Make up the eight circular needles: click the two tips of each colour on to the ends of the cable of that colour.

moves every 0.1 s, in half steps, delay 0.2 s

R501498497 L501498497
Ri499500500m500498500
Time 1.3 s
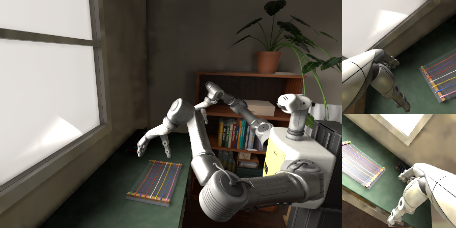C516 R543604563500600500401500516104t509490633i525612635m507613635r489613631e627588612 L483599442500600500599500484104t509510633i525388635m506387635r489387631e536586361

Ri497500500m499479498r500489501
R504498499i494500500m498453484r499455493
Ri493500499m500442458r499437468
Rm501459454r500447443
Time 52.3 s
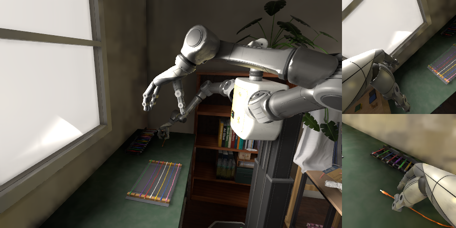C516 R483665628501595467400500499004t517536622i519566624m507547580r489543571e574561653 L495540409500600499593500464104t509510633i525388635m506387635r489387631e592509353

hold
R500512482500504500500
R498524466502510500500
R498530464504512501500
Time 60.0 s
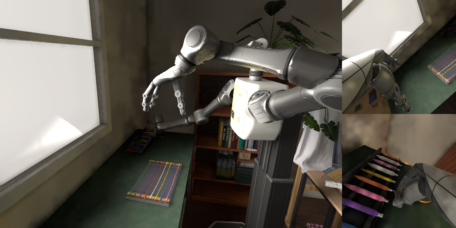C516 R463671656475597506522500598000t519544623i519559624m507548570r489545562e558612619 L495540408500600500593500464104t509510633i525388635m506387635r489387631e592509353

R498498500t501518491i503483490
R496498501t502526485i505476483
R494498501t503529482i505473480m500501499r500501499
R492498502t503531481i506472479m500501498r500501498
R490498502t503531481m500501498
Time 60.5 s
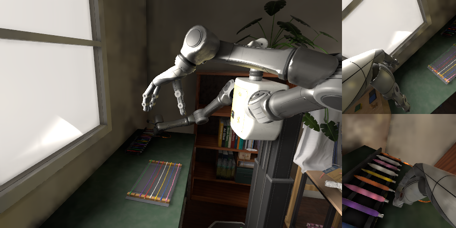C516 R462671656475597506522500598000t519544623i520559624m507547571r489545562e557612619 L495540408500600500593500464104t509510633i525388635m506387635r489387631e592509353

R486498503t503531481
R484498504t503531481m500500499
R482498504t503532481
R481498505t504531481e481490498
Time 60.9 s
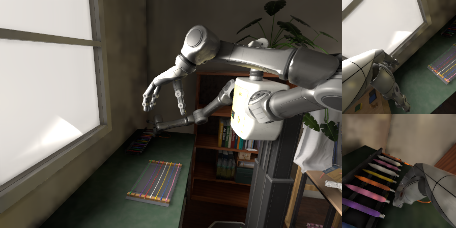C516 R462671657476597506522500597000t519544623i519558624m507549568r489546561e556611618 L495540408500600500593500464104t509510633i525388635m506387635r489387631e592509353

R482498504t504531481
Rt504531481
Rt504531481
Rt504531481
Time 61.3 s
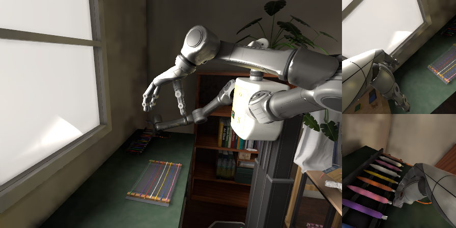C516 R460671657476597506522499597000t519544623i519558623m507548568r489546561e554611618 L495540408500600500593500464104t509510633i525388635m506387635r489387631e592510353

Rt504531481
R492498500t504531481
R503496497t504531481
R507498496t502517492i503485491
Rt500499500i500499500
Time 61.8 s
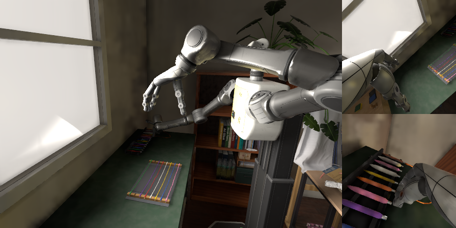C516 R460671657475597506522499598000t519544623i519558623m507548568r489546561e554611618 L495540408500600500593500464104t509510633i525388635m506387635r489387631e591510353

Ri500501500
R504496499t500499500
Rt500499500i500501500
Ri500502500
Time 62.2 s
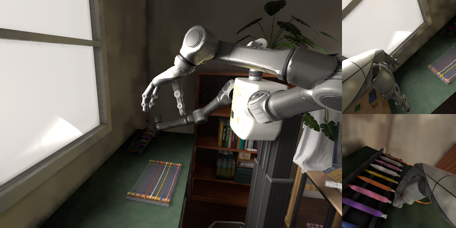C516 R461671656475597506522500598000t518543623i519559624m507548568r489546561e556611619 L495540408500600500593500464104t509510633i525388635m506387635r489387631e592509353

Rt499495500i499505500m500500501r500499501
Rt499494500i499506500m500499506r500498505
Rt499495499i499504500r500497507
Rm500500506r500498507
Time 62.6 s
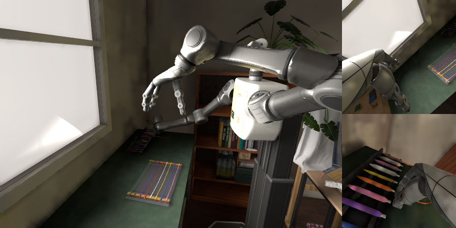C516 R461671656475597506522500598000t518541623i519561624m507548568r489546561e556611619 L495540408500600500593500464104t509510633i525388635m506387635r489387631e592509353

Rm500500503r500499505
Rm500500502r500500504
R502494500m499500502
R502484500m499500502
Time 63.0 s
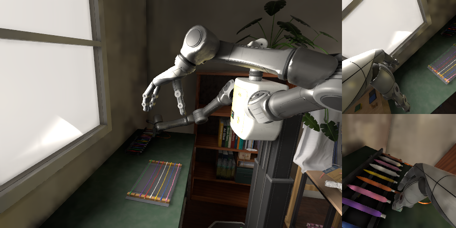C516 R461671656475597506522500598004t517536622i518566624m507548575r489543569e556611619 L495540408500600500593500464104t509510633i525388635m506387635r489387631e592509353

R505476497m500500502
R508476490m500500502
R513476468m500500502
R516474437m500500502
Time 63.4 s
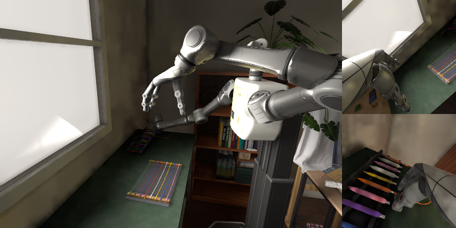C516 R461668656475597506522500598004t517536622i518566624m507547577r489543571e557611620 L495540408500600500593500464104t509510633i525388635m506387635r489387631e592509353

R520474407m500500502e513518485
R519478387e507524476
R519484379e498530464
R516488375e491532453
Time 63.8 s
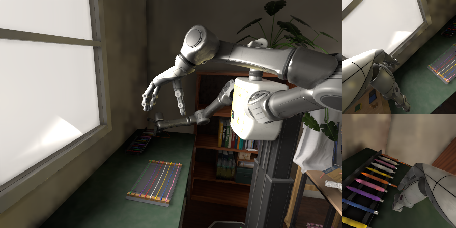C516 R464663643475597506522500598004t517536622i518566624m507547579r489543571e560614619 L495540408500600499593500464104t509510633i525388635m506387635r489387631e592509353

R514490374498496500500e489528453
R512492374498486500500e494524458
R512494376500474500500e500522465
R512494376500464500500e504518472
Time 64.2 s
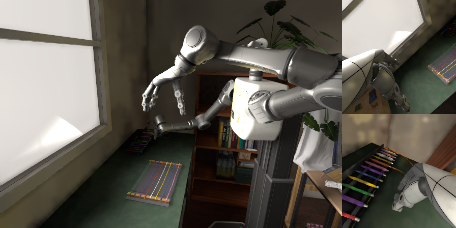C516 R468660616474596506521500598004t517536622i518566624m507547580r489543571e560620611 L495540408500600500593500464104t509510633i525388635m506387635r489387631e592509353

R512496376498458500500e503514479
R513498378499456502500e502512481
R511500378499456502500e497510480
R510500376498456500500e490508476
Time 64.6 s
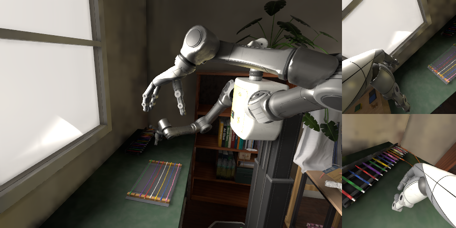C516 R470659589473596500496499600004t517536622i518566624m507547580r489543571e561624605 L495540408500600500593500464104t509510633i525388635m506387635r489387631e592509353

R509498377498456500500e486506475
R509500377497456503500e484506473
R509500377497456503500e481504472
R509502379498456500500e478502468
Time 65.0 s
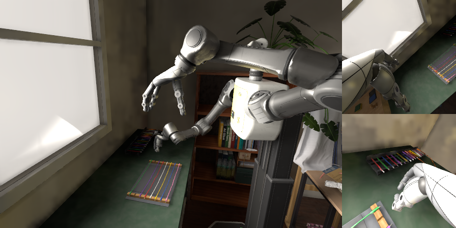C516 R472659562474596491465499593004t517536622i518566624m507547580r489543571e560626600 L495540408500600500593500464104t509510633i525388635m506387635r489387631e592509353

R509502377496456501500e475500465
R509502377496456501500e473500463
R507502377497454503500e469498462
R507506377496454501500e468496460
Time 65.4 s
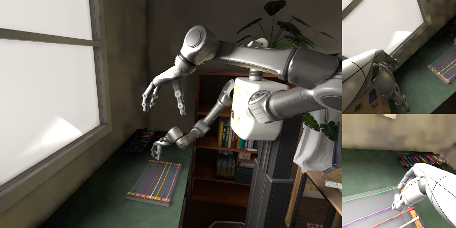C516 R474659534477596482437499577004t517536622i518566624m507547580r489543571e555627592 L495540408500600500593500464104t509510633i525388635m506387635r489387631e592509353

R507506377496456501500e467492456
R509506377496456501500e464490453
R509508377496456501500e464490451
R509508377496456501500e465488446
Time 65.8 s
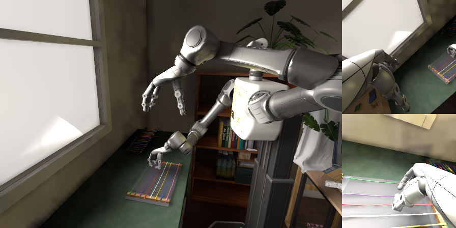C516 R475660507484595474415500552004t517536622i518566624m507547580r489543571e548626583 L495540408500600500593500464104t509510633i525388635m506387635r489387631e592509353

R507508388496464501500e470488441
R507510406498480500500e481492437
R508508428e490498441
R507504451e494498456
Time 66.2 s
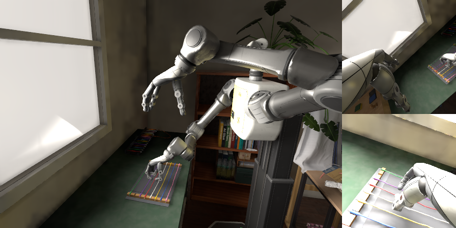C516 R477663480492595469403500524004t517536622i518566624m507547580r489543571e541624571 L495540408500600500593500464104t509510633i525388635m506387635r489387631e592509353

R504502474
hold
hold
hold
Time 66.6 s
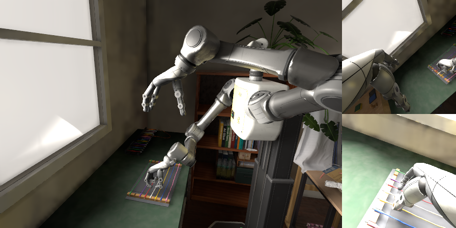C516 R478664468493595469402500522004t517536622i518566624m507547580r489543571e540623561 L495540408500600500593500464104t509510633i525388635m506387635r489387631e592509353

hold
hold
hold
R501498504
